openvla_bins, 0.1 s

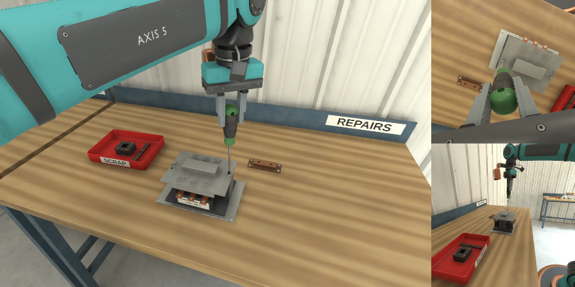R 33 -54 493, 1 80 59, -96 17 -21, 31. Base. Camera 515, -2 -81 -59

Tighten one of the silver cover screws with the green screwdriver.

127 128 128 129 162 152 0 128 128 128
